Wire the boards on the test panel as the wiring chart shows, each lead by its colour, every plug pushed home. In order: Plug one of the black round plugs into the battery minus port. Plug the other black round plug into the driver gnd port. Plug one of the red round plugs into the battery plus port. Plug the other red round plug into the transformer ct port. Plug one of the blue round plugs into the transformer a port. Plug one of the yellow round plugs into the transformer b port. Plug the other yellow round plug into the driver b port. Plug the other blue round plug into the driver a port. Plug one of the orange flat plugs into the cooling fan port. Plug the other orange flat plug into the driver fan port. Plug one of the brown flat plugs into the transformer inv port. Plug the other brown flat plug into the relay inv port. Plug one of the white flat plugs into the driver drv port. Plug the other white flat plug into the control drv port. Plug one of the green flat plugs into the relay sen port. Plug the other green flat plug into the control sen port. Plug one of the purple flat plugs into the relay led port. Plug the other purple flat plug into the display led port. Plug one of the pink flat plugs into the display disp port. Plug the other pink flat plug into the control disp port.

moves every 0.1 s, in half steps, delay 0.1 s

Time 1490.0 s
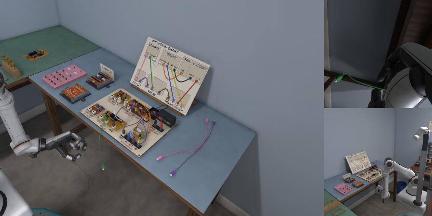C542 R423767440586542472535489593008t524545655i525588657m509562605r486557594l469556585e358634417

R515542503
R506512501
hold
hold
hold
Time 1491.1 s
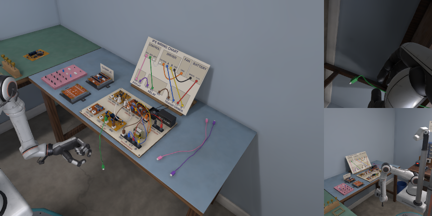C542 R427780441587532463539500592008t524545655i525588657m509562605r486557594l469556585e361652425

R511536507473514489500
R515536506474514487500
R517534505474514487500
R520534502474514487500
R521534504474514487500
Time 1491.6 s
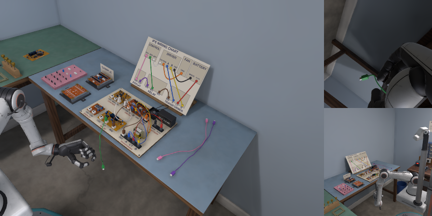C542 R431789442583509445553517583008t524545655i525588657m509562605r486557594l469556585e361671430

R523530502474514487500
R525528503474512487500
R527526501476512489500
R530524499476512489500
R528518500477510488500
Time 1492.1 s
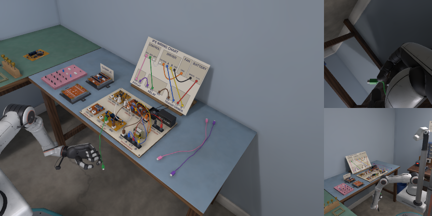C542 R438797443573482434568530567008t524545655i525588657m509562605r486557594l469556585e367699429

R528516500478510489500
R517510499488506494500
hold
hold
R500498500500498500500
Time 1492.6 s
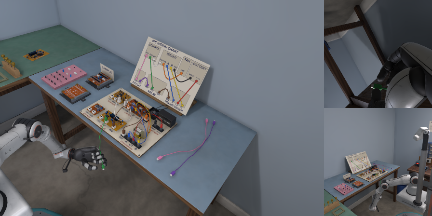C542 R442800442567469432574534558009t524545655i525588657m509562605r486557594l469556585e370709426

R500498500
hold
R502496499
R514490499508500501500
R527482496517500502500
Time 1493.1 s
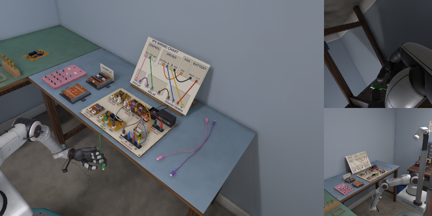C542 R442799443567469433574534558009t524545655i525588657m509562605r486557594l469556585e370709426

R528478493513500503500
R521478491506500501500
R512486493
hold
hold
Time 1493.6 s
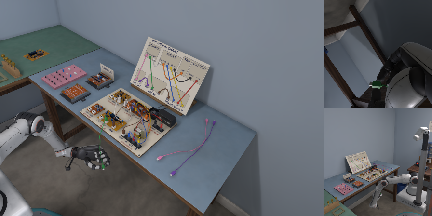C542 R448795441568476430574530561009t524545655i525588657m509562605r486557594l469556585e374701428

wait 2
Rt500503500i500497500
Rt500506500i501495500
Ri501495500
Ri501494500
Rt500503500i500495500
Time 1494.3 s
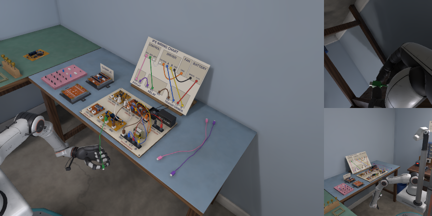C542 R448795441567475430574529561002t524550655i526584657m509562605r486557594l469556585e374701428

Rt500499499i500499499
Rt501504497i501495497m500500498r500500498l501500498
Rt502509495i502491494m500500495r500500496l501501496
Rt502512494i502488493r500500496
Rm500500495r500500496l501501496
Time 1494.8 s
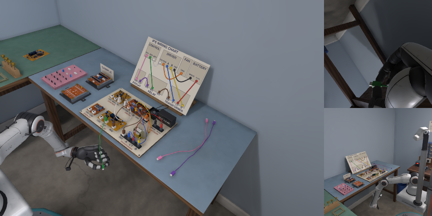C542 R448795441567475430574529561000t525551654i526581656m509562603r486557592l470556583e374701428

Rt501512495i502488495m500500496r500500496l501501497
Rm500500496r499500496l501501497
Rm500500496r499501496l500501497
Rm500500496r500501496l500500497
Rm500500496r500501496l500501497
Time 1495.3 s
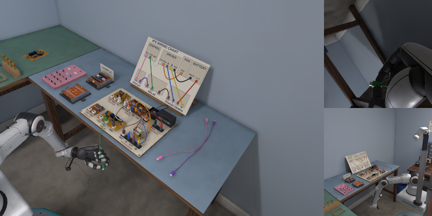C542 R448795441567475430574529561000t524552654i526580656m509562595r486558586l470558577e374701428

Rm500501496r500501496l500501497
hold
Rm500502498r499502498l500501498
hold
R496496495501500502500
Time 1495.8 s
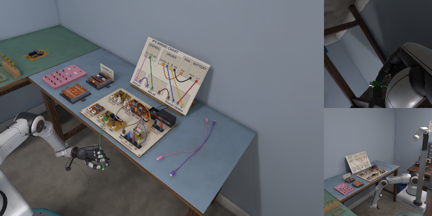C542 R448795441567475430574530561000t524552654i526580656m509564590r486560580l469560573e374701428

R482486484508496501500
R464470472517492502500
R455454470520490502500
R456438474523490502500
R459420482527488504500
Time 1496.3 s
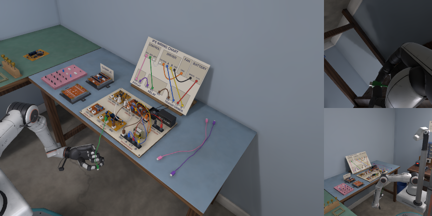C542 R440789436573485433569523569000t524552654i526580656m509564589r485560580l469560573e370689430

R463406489528486503500
R465398495531486503500
R467392498531486503500
R469388500531486503500
R472392500530486502500
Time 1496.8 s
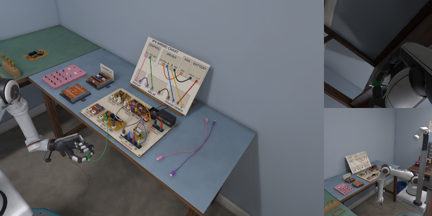C542 R431764435582506444556504583000t524552654i526580656m509564589r485560580l469560573e361655426

R476390502528486503500
R483392501524490504500
R490390503518494506500
R497394503510498510500
R501392502506500511500
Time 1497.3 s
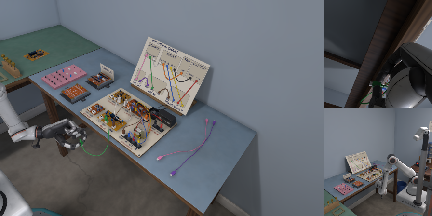C542 R426736436587523457547487587000t524552654i526580656m509564589r485560580l469560573e357624408

R505392503506500511500
R512394506507500512500
R520396509507500512500
R535398518509506514500
R550402526511512514500
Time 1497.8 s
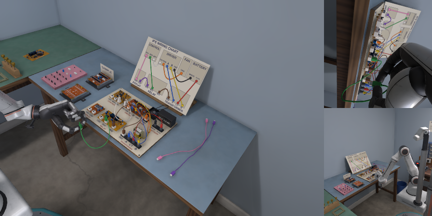C542 R429708439584536459548488587000t524552654i526580656m509564589r485560580l469560573e360601378

R562412532513516516500
R570418536514518517500
R572426542514518517500
R571430546515516516500
R566436559513512513500
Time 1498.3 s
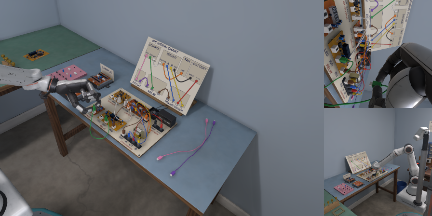C542 R446687448569554452563488576000t524552654i526580656m509564589r485560580l469560573e364597365

R558450571510506510500
R547466583508500506500
R540478594507496505500
R530498597505494503500
R521516599505494503500
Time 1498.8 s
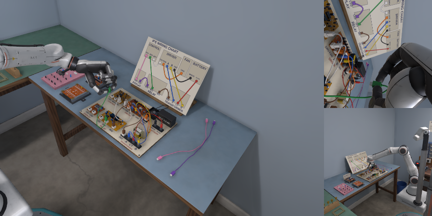C542 R459676470561564453568488573000t524552654i526580656m509564589r485560580l469560573e371602377

R512536594505494503500
R504554587507494502500
R495570576507494502500
R492580569505494503500
R489588563504494502500
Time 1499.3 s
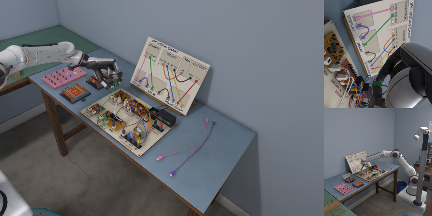C542 R461689494560568458566488575000t524552654i526580656m509564589r485560580l469560573e376614396

R490592554504496502500
R492588538504496502500
R495580519
R497554505
hold
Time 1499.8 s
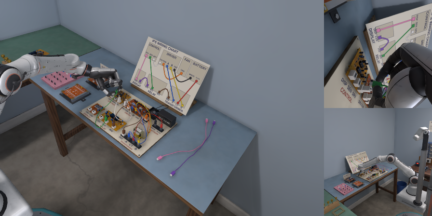C542 R460711505560570460564488576000t524552654i526580656m509564589r485560580l469560573e378627409

hold
hold
hold
hold
R499506498
R499512498
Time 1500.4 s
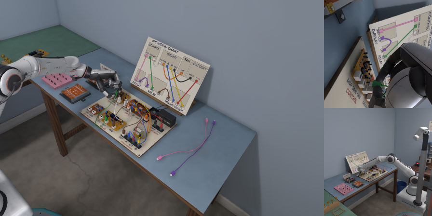C542 R459712505560570461564488576000t524552654i526580656m509564589r485560580l469560573e378628410

R499514498
R499510498
R500508497
R500506497
hold
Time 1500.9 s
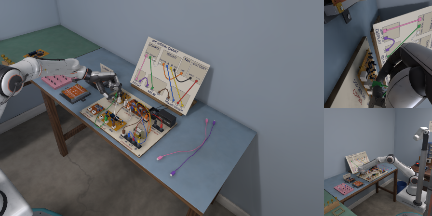C542 R459716505560570461564488576000t524552654i526580656m509564589r485560580l469560573e378629411

hold
hold
R500498497499500498500
R500498497497500497500
R500498497495500494500
R500500497494500492500
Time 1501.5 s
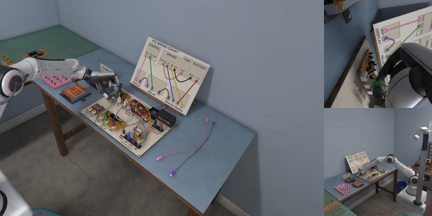C542 R459716505561569461564488576000t524552654i526580656m509564589r485560580l469560573e378630411

R499502498494500492500
R497504500492500491500
R496504501490500488500
hold
R500502497497500497500
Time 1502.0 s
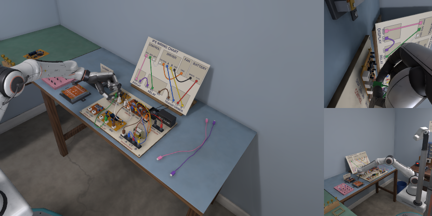C542 R459716506567560456562488577000t523552654i526580656m509564589r485560580l469560573e377634414

hold
hold
hold
hold
hold
hold
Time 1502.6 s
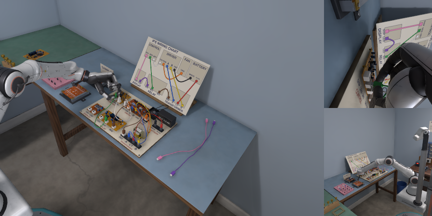C542 R459716506567560455562488577000t523552654i526580656m509564589r485560580l469560573e377634415

Rt504511495i502488493r500501499
hold
hold
hold
hold
hold
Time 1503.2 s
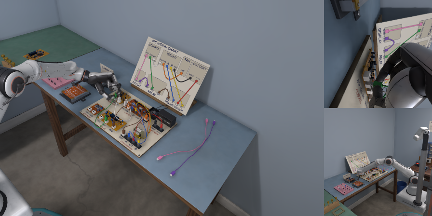C542 R459716506567560455562488577000t524552653i526580656m509564589r486561579l469560572e377634414

hold
hold
hold
hold
hold
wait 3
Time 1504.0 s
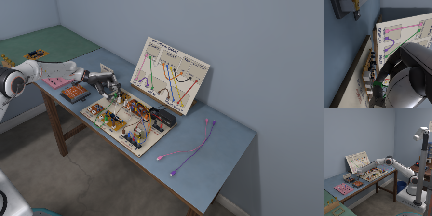C542 R459716506567560455562488577000t524552653i526580656m509564589r486561579l469560572e377634414

hold
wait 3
R500498497
hold
R499496496498498501500
R499496496495498504500
